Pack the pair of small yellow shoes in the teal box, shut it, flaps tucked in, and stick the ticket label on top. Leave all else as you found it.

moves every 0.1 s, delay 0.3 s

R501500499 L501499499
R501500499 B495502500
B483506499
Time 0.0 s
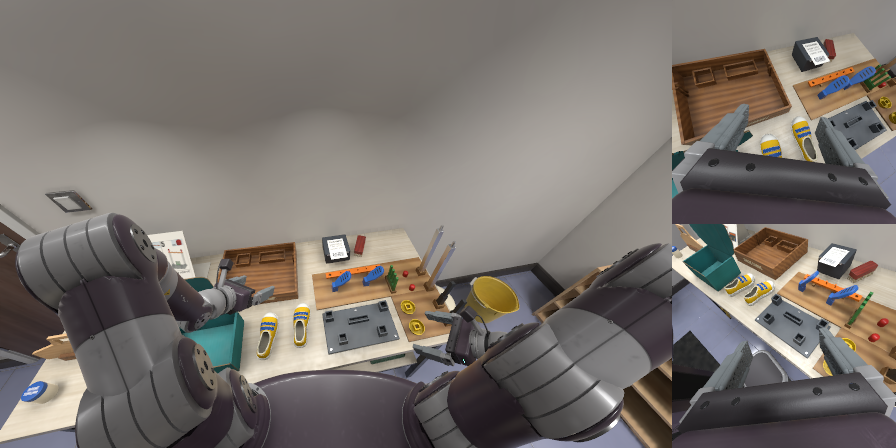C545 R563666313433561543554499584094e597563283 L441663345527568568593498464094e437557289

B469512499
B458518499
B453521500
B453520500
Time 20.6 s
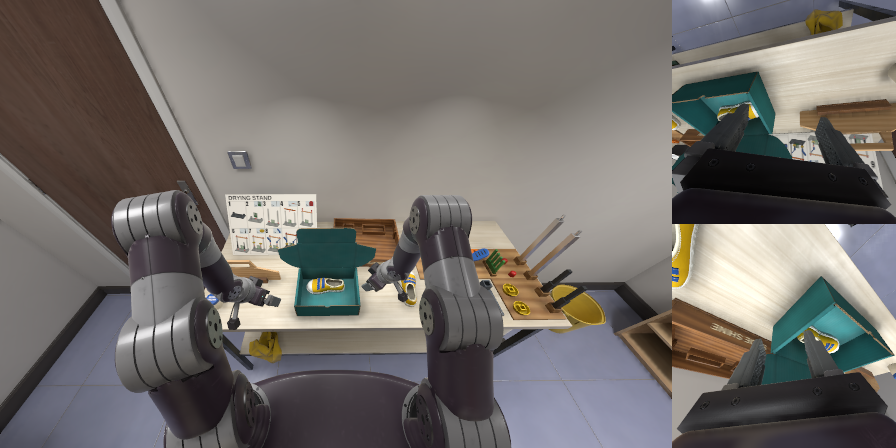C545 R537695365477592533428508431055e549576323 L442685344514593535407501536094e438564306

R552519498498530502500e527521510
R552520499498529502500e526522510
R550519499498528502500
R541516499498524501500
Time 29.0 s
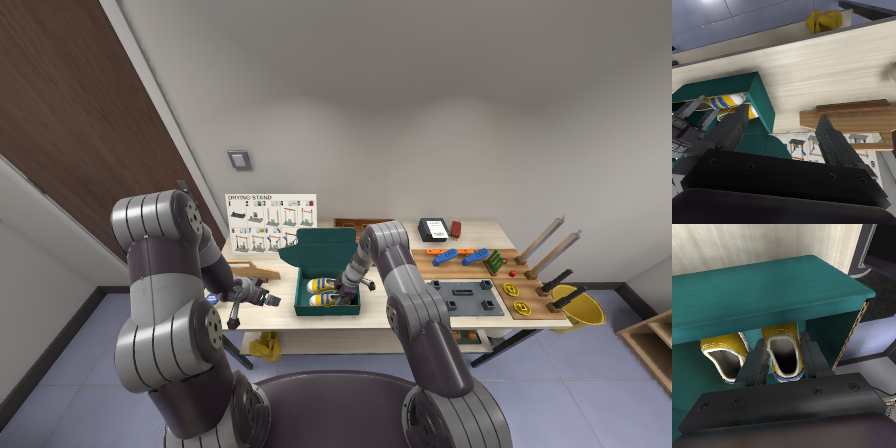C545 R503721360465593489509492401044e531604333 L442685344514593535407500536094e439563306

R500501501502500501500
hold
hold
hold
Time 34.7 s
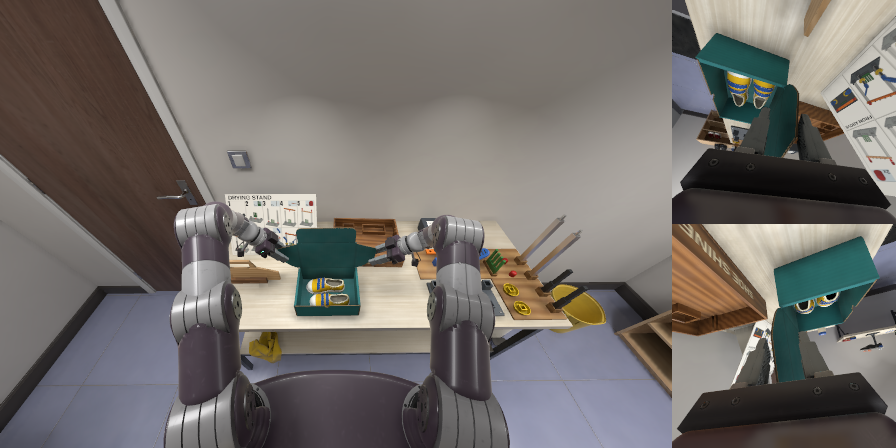C545 R538686388424564512484500401041e570598332 L453682386553584511481499598040e436587327

R500500498500500501495
L501500497500500499495
R499500498500500500495
L500500498501500500495
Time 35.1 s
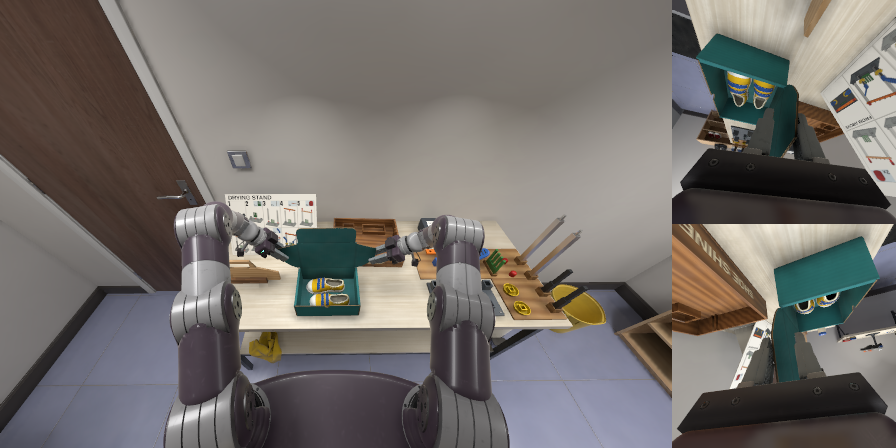C545 R538686388424564513484501401031e570598332 L453682386553584511481500598030e436587327

R500500497500500500495
L501500498500500500495
R500500498500500500495
L500501497500500500495
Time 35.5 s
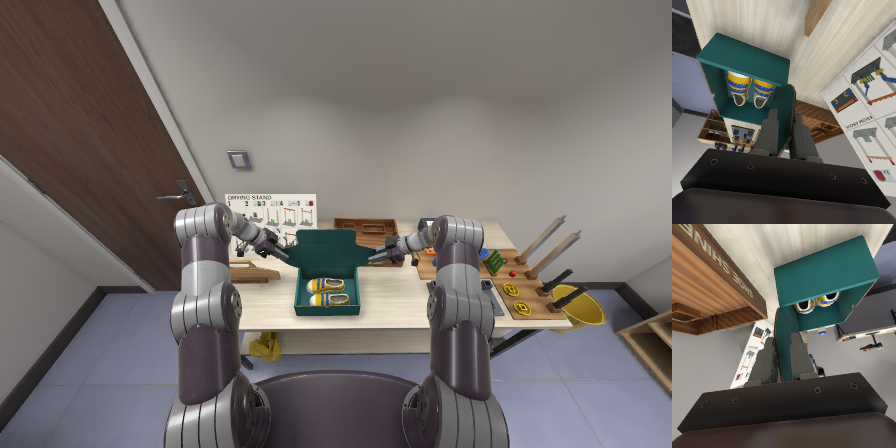C545 R537686388424564512484500401022e570599332 L453682386554584510481500598020e435587327

R499500497501500500497 L500501497
L500500498500500500497
R499500498500500500497
L500500498500500500497
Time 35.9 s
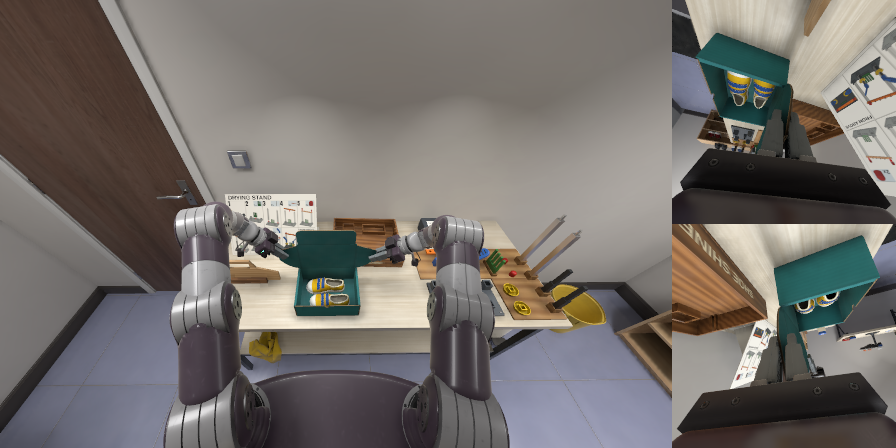C545 R537686388424564512484500401012e570599332 L453682386554584511481500598011e435587327

hold
hold
hold
hold
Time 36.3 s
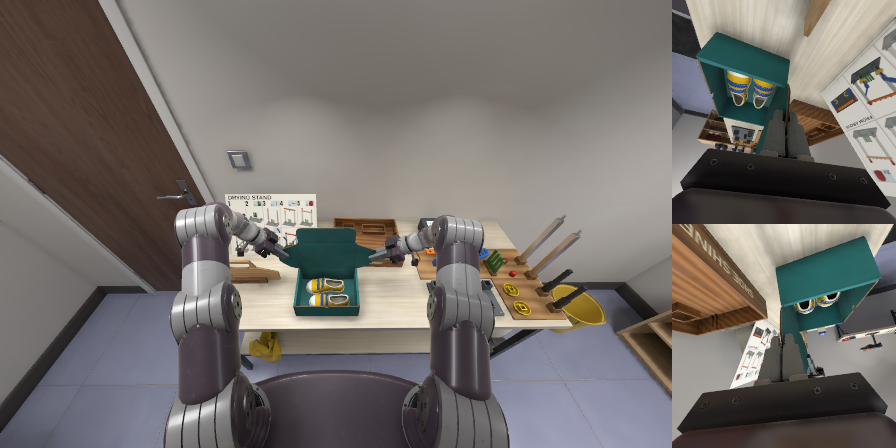C545 R537686388424564512484501401006e570599332 L453682386554584510482500598007e435587327

hold
L500500497501499500500
R499501496500502500500 L500501497500497500500
R499500495500506500500 L501501495500493500500
R498500493501511500500 L502501493500489500500
R496500491501516500500 L503501492500484500500
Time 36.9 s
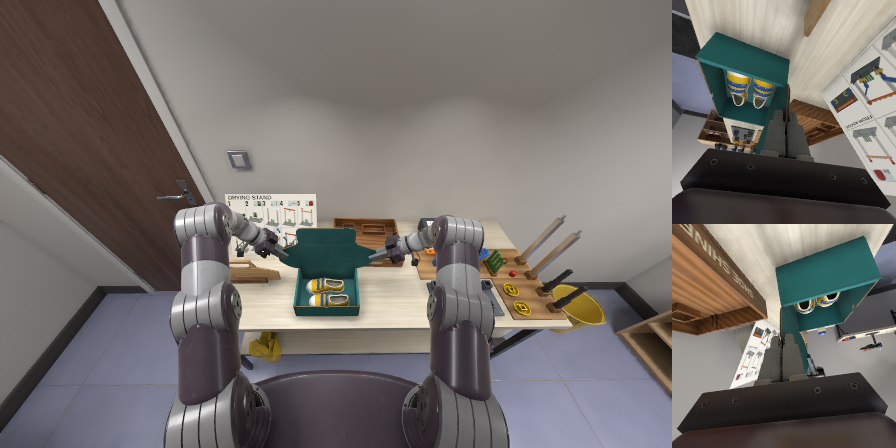C545 R537686388424564513484501401006e570599332 L453682386554584511481499598007e435587327

R494500489500520500500 L505501490500480500500
R493500488500521500500 L506501489500478500500
R493500488501521500500 L507501489500478500500
R492501489501522500500 L508501488500479500500
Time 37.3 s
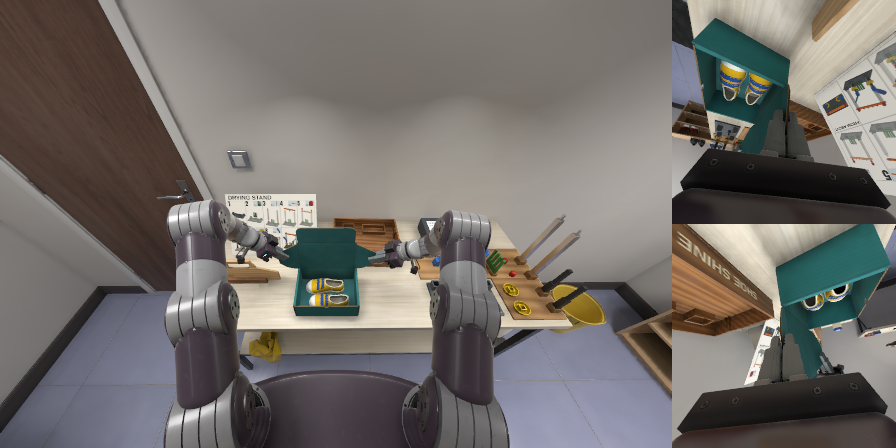C545 R537686386428564528465501406006e569592330 L453682384551584522462499592007e436582325

R492501489501522500500 L509502488500479500500
R491501489501522500500 L510502489501479500500
R491502490502522500500 L510502489501479500500
R491502491502522501500 L510503489502479499500
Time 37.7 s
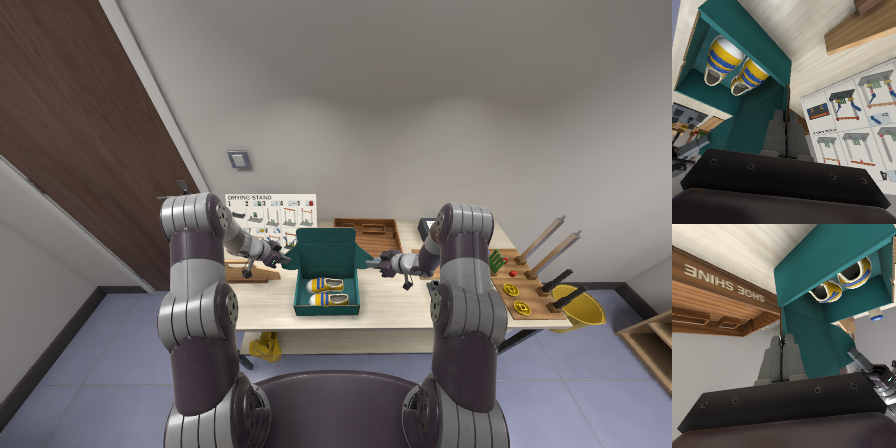C545 R534686381441563550436501423006e565585327 L455682380541583538433499574007e439575321

R491503491502522501500 L511503490502479499500
R490503492503521500500 L511503491502480499500e522504505
R490503492503521500500 L511503492503480499500e523506506
R490503493504522501500 L511504492504479499500e525507507
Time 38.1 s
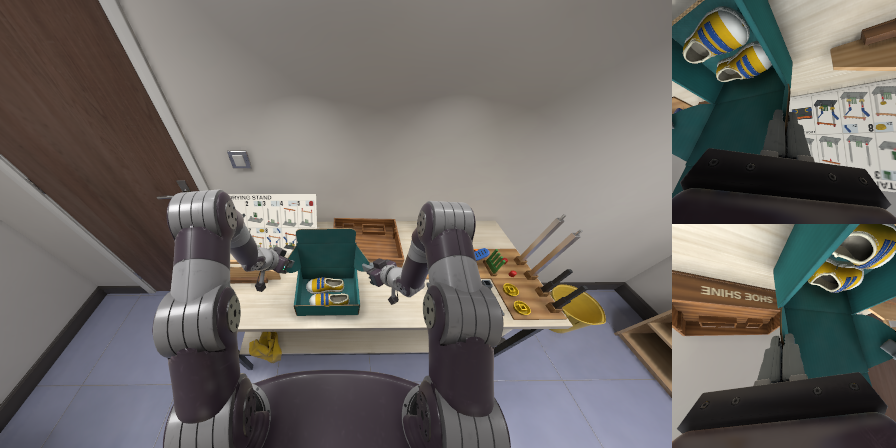C545 R530687377459561568414501448006e555582326 L459683377527582551412498548007e446571318

R489504493505522502500 L512504492504479499500
R489504494506521502500 L512504493504480498500
R490504494507520502500e455519498 L511505492506481497500e515509504
R492507493510516502500e476512501 L509508491509485498500e524521510
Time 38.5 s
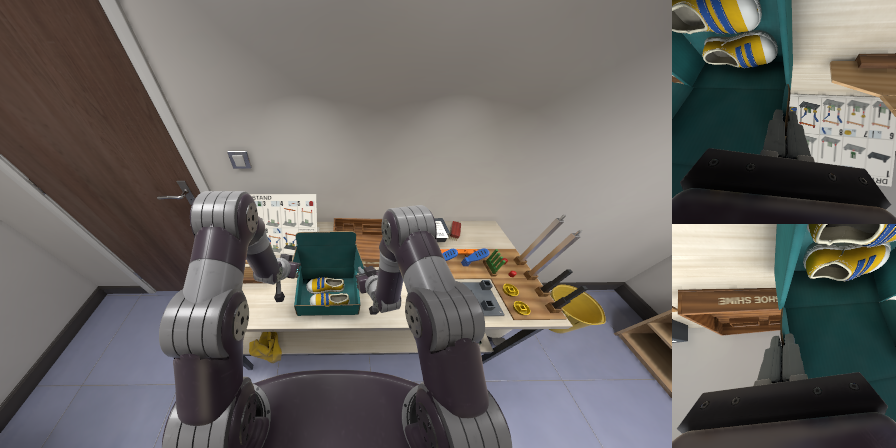C545 R526688374483557580402501478007e538586326 L463684374509578562401498517007e456571318

R494509491513511502500e468537499 L506510489513489499500e514516512
R496512489518507501500 L504514487517494499500e519541518
R498515487521502501500 L502517486520498500500
R500517488522499500500 L501518486520500500500
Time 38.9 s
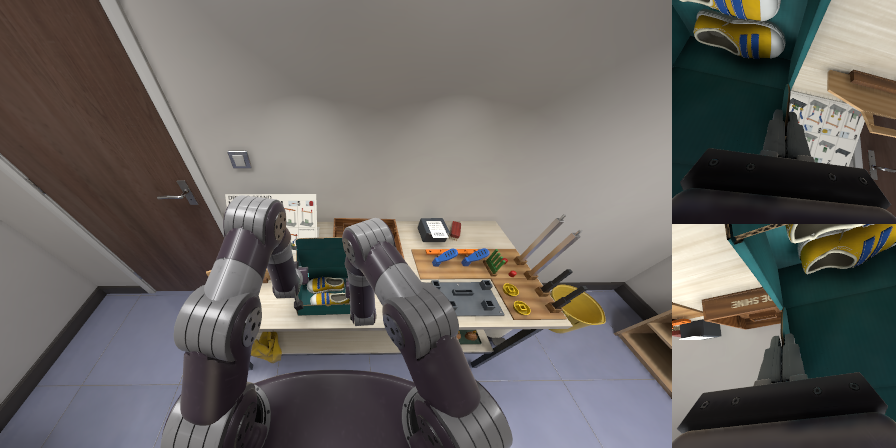C545 R522690372503547588400498505007e519593323 L467685371495570571400502491007e467575319

R501517489520498499500 L500519488519501500500
R503514491516496497500 L500516490516503501500
R504511493512494495500 L499513492512504502500
R504507495508494495500 L499509495507503502500
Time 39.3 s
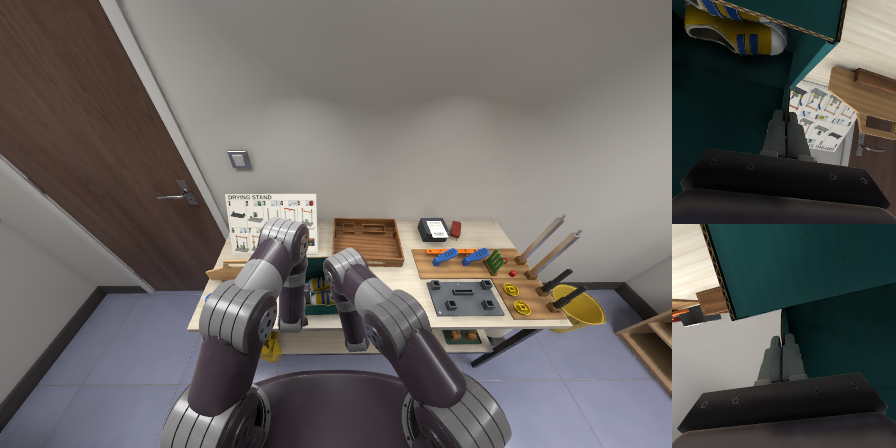C545 R521697368505518598400495506006e508617323 L467691366492546589401505489007e476594326

R503504496504495497500 L499506497503502502500
L499504498
hold
hold
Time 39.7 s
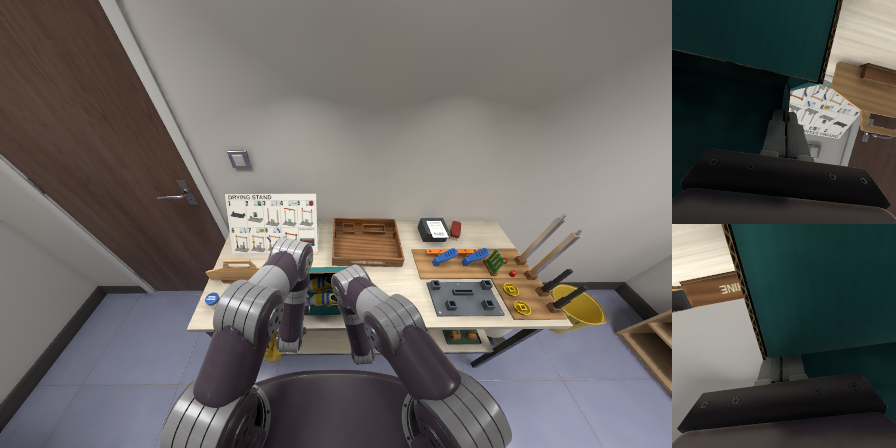C545 R523700365498501600400500498006e512635323 L467695363496530595400502495007e476613328

R502501499 L500503498499500499540
L500503498499500499540
L501502499500500499540
L501500500500500499540
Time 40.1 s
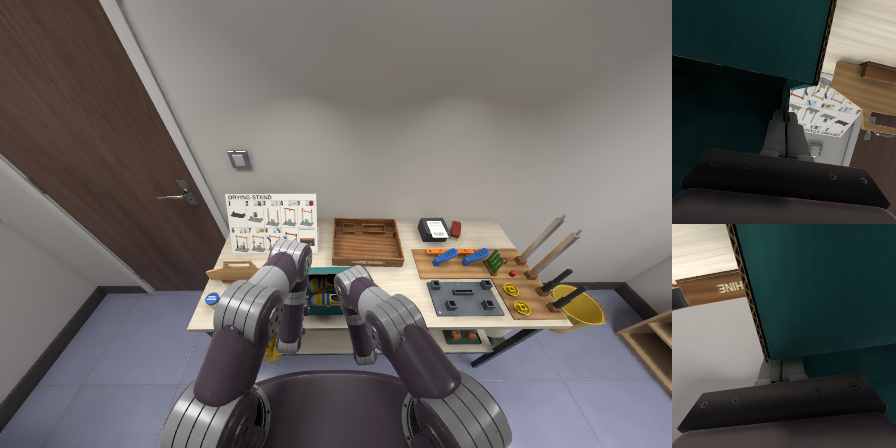C545 R523701365496500600400501496006e514636324 L467695364496530595400501495007e476614328

L501500499500500499540
hold
hold
L501500496
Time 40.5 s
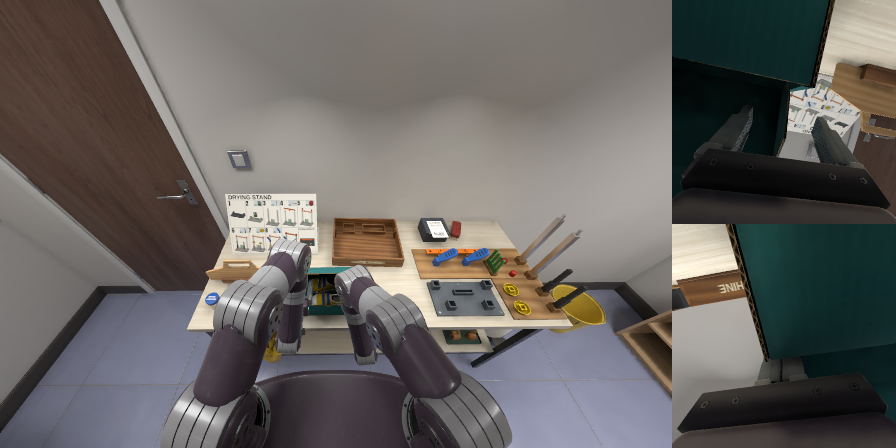C545 R523701365496500600400501496006e515636324 L466696363496530595400502496094e475614328

L501498492
L501495483
L501493475
L499491474499503501500
L497490478497508502500
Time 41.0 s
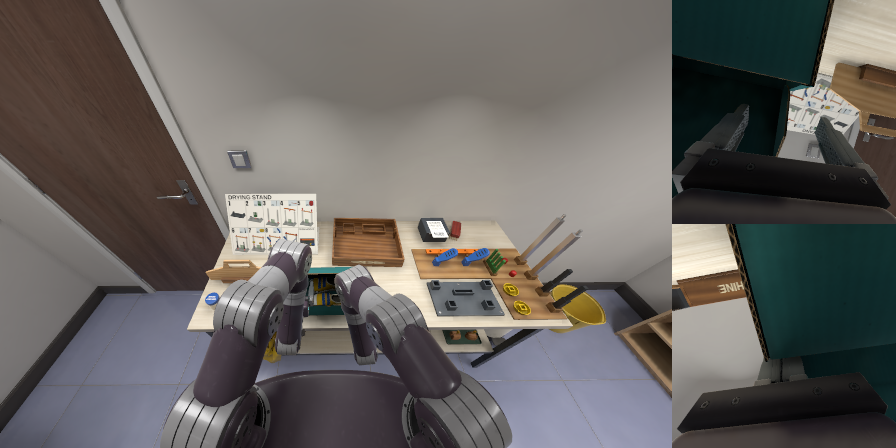C545 R523701365496500600400501496006e515636324 L467695362496530595400502495094e476614328

L491490489494516502500
L487488499492523503500
L484485504492528503500
L483484504491531503500
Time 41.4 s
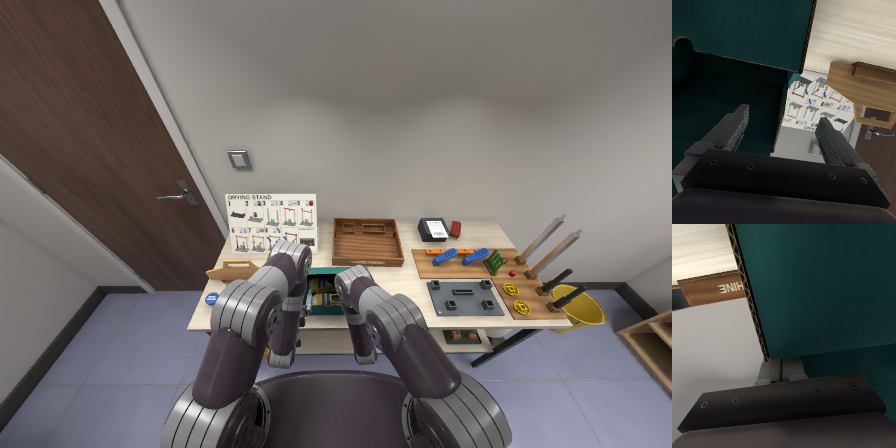C545 R523701366496500600400501496006e514636324 L466691352501533594400501501094e473613327

L481484503491532504500
L481484503491532506500
L484483505491531508500
L489481508491529511500
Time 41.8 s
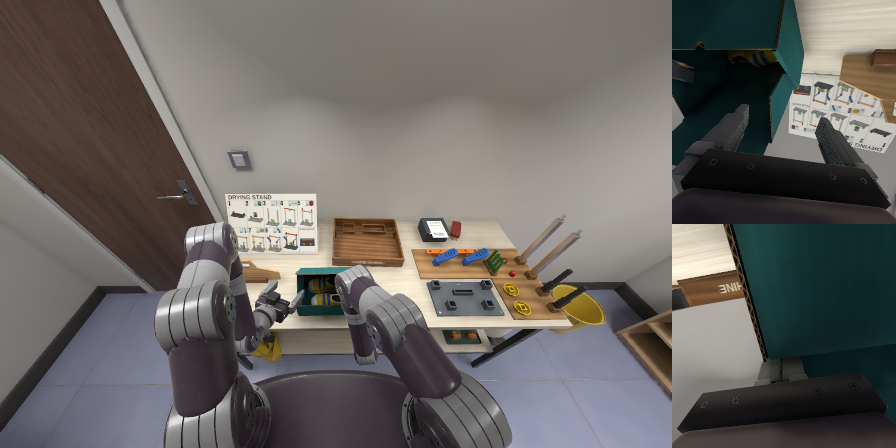C545 R524701365496501600400501496006e515636324 L461686353529543585406499533094e433594323

L499477514494526516500
L510472520497525520500
L518468523498525522500
L520467524499524522500
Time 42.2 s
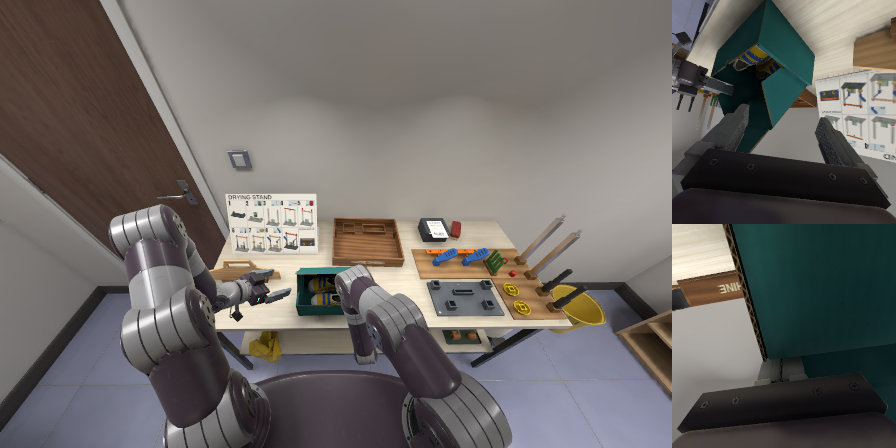C545 R524701366496501600400501496006e515636324 L454677356560560553435498576094e424575313

L521468524500522521500
L523472521499520519500
L530481515499515514500
L539490508500509509500
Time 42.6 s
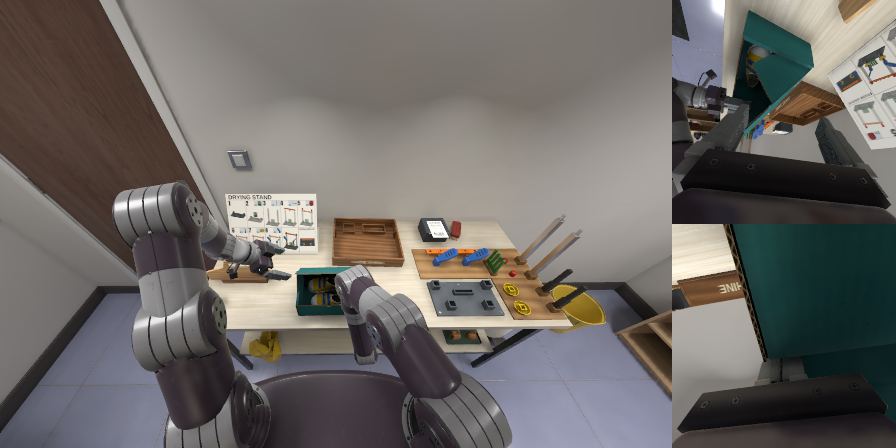C545 R523701365496501600400501496006e515636324 L459664366553580529470486594094e440561308

L547498501500504504500
L550504497
L547508493
L540511489
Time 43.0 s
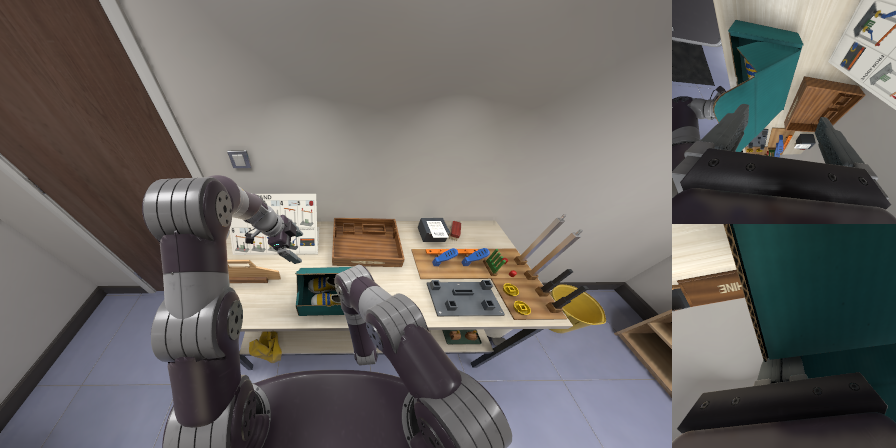C545 R523701365496501600400501496006e515636324 L470655374540590517495483598094e453558307

L527515484499500499500
L516519481497500499500
L508524481494500500500
L503528482492500500500
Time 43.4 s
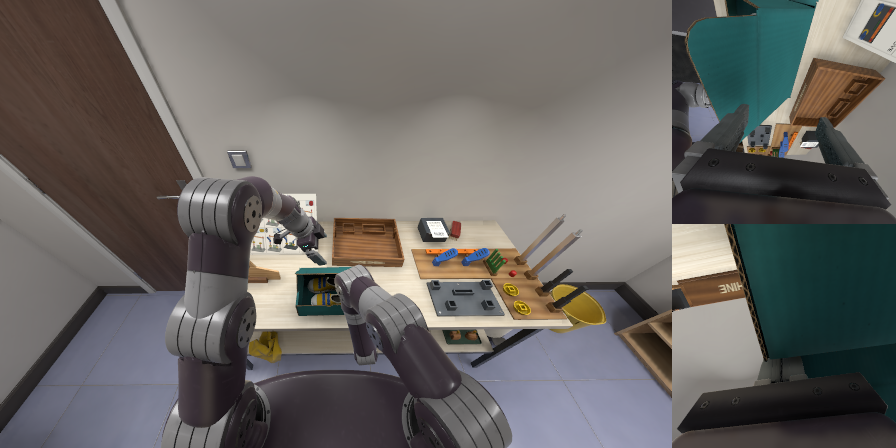C545 R523701365496501600400501496006e515636324 L493657373538591517497483599094e463558308

L501531484492500499500
L500533487491500499500
L500533493491500499500
L500533499492500500500
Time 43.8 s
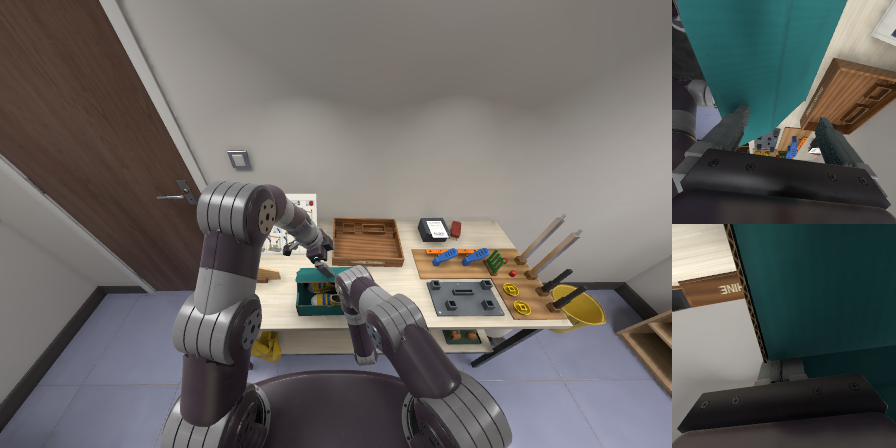C545 R523701365496501600400501496006e515636324 L498666366538592509498491600094e467562311

L500531505491499500500
L500528512491499499500
L500523516492500499500
L499518516494500500500
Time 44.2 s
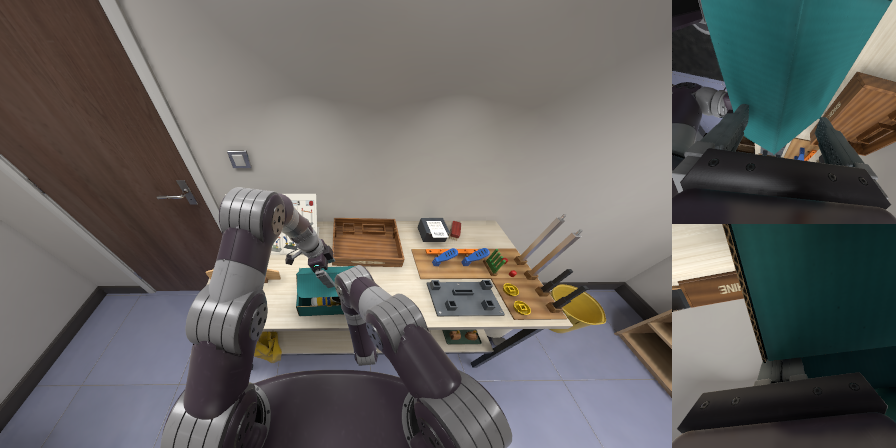C545 R523701365496501600400501496006e515636324 L498679364538592496498505600094e468572320

L498513510495499500500
L499508502495499499500
L499505497496499499500
L499503496497499500500
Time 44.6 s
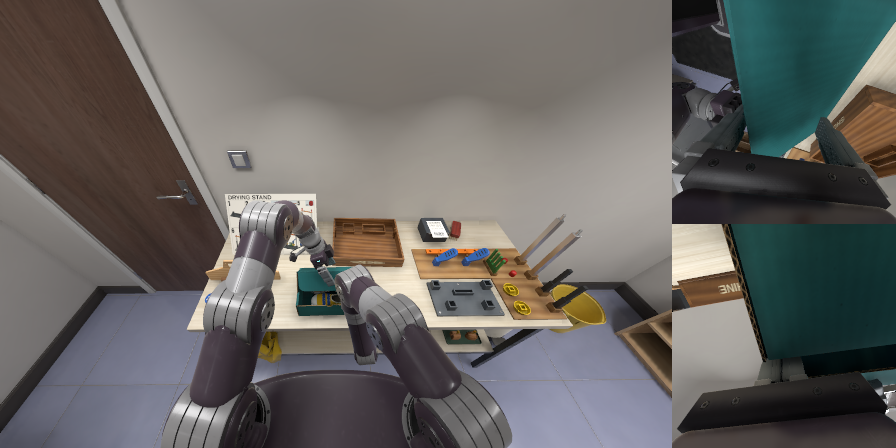C545 R523701365496501600400501496006e515636324 L498688370538591483499519598094e468586329

L499502497
hold
hold
R500501498500500499519
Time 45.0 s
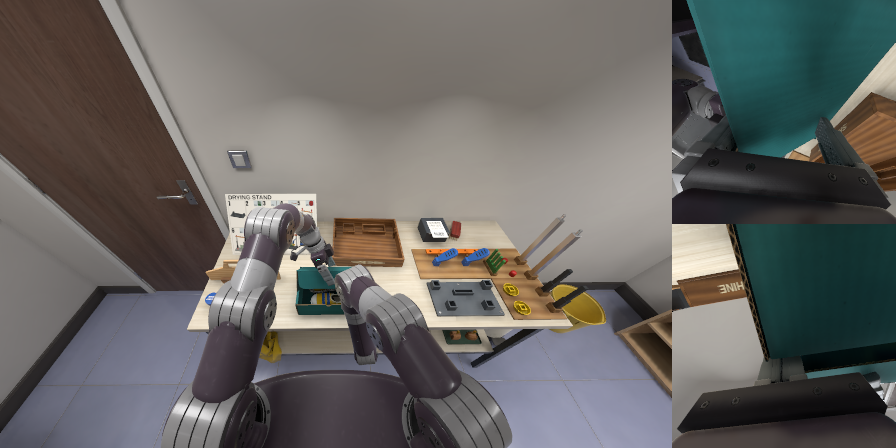C545 R523701365496501600400501496006e515636324 L498690370539589476498527596094e468591331

hold
hold
L500501498
R500500498
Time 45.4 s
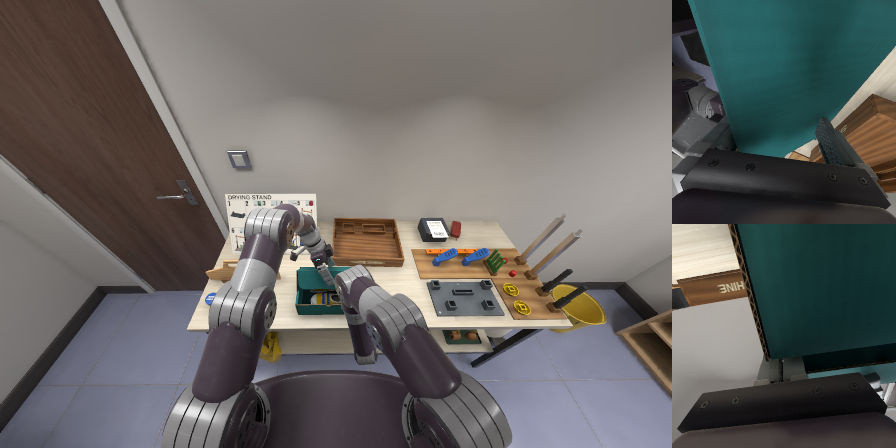C545 R523701365496501600400502496023e515636324 L498690370539589476497527596094e467591331

R500500496
R500500491499500500500
R499499485498499500500
R502497480498498499500
R508496478497497498500
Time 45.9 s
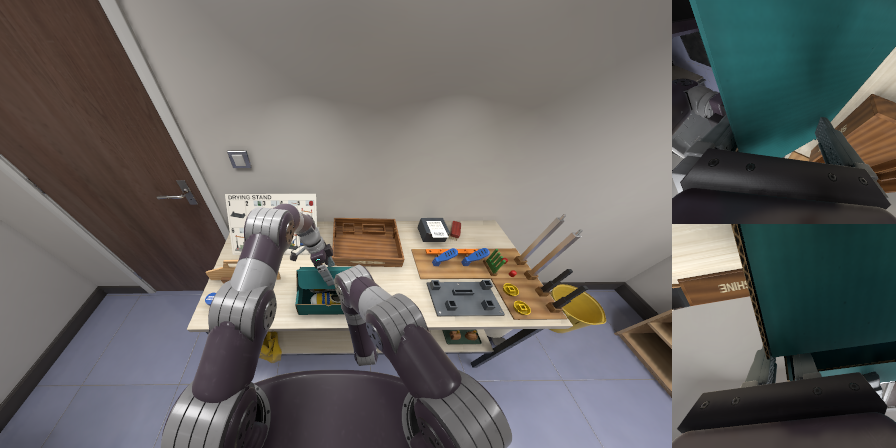C545 R523701365496501600400502496025e514636324 L498690370539589476497527596094e467591331

R515492482495496498500
R522486487493495498500 L500502498
R524484492491494496500 L501504497504501500500
R520481497488491495500e567452511 L501507495508501501500e501508504
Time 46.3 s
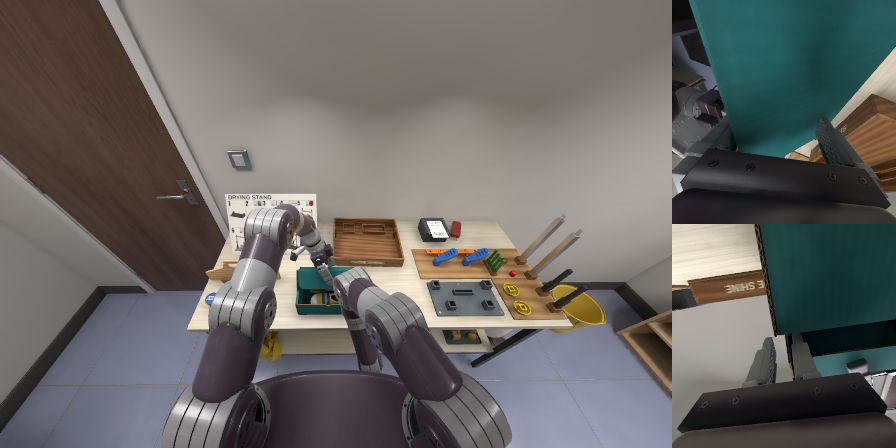C545 R525700357494506600400503493025e515635321 L498690370539589476497527596094e468591331

R512481501485489494500e563439504 L502511493512500501500e502496497
R506481502482487493500 L502514490516500500500e504495497
R502480504481486492500 L502516489516501500500
R501480504480485492500 L501517488515501500500
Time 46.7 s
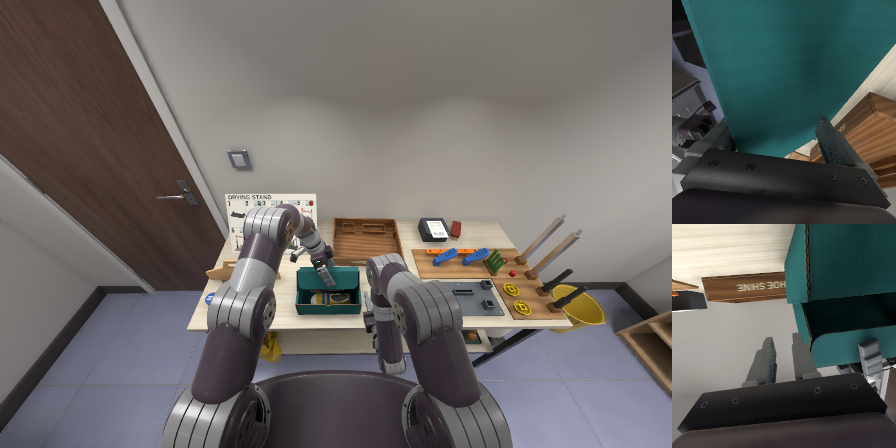C545 R533694354486518597401507485025e537620325 L498691370539590479498523597094e468589330

R497484505480485492500 L501517488514500500500
R490490508481485492500 L500517487512500500500
R480497514481486492500 L499516487510500500500
R469504520481487492500e488483496 L499513488506500500500e503511506
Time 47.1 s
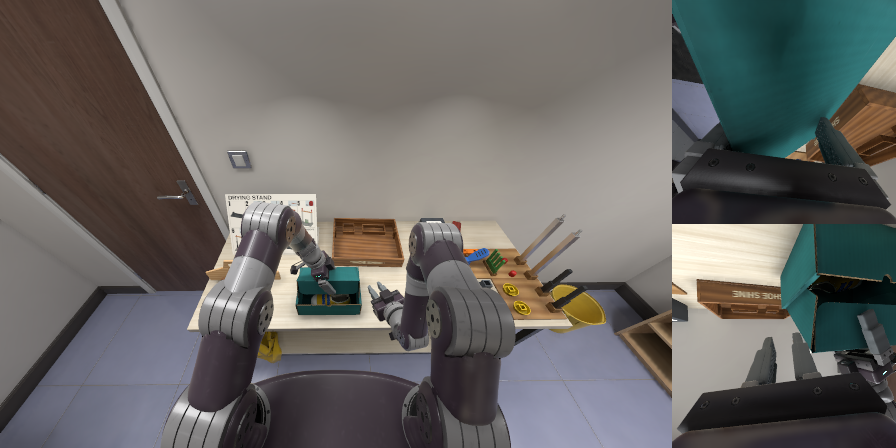C545 R536686355472546585407511464025e554590322 L499696368538592502498499600094e469584327

R462508521482487493500e486495499 L499509490502500500500e503508510
R461510520483488493500
R468510515486491494500
R479507509491494496500 L500505493498500500500
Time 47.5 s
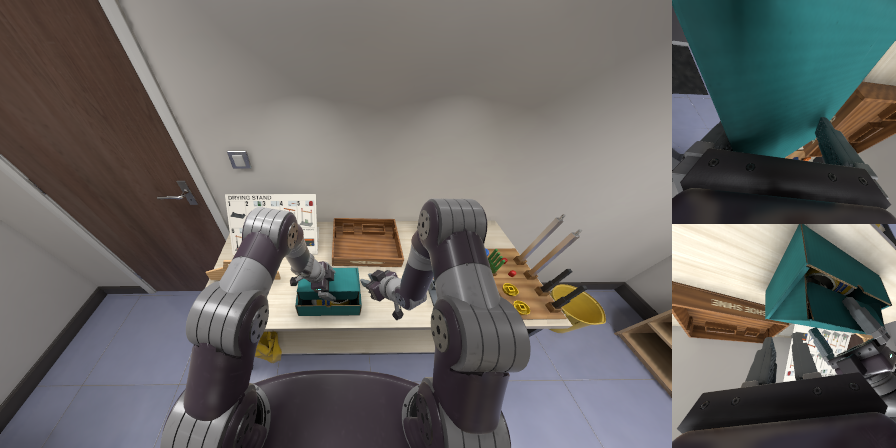C545 R528683362463573557420507440025e549572316 L498702365537590521498478598094e471586324

R489505502495496498500
R495503498
hold
hold
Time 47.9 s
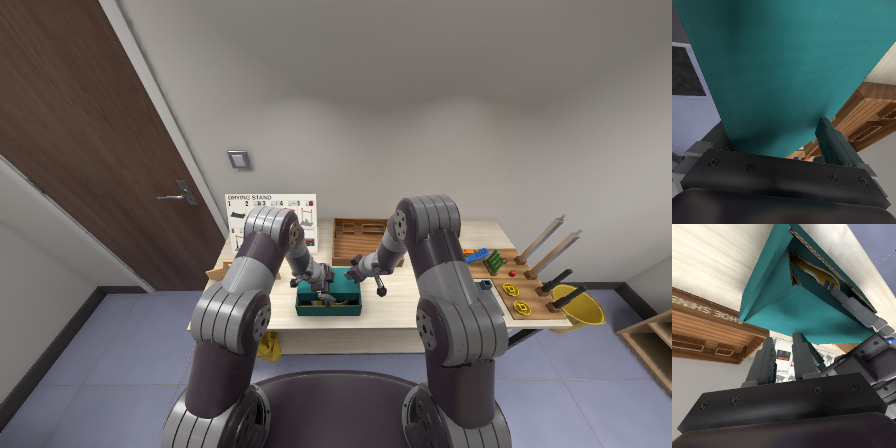C545 R515686370464586536430501429025e540572318 L499702364537590522498477597094e471585324

hold
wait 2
R499502497
hold
hold
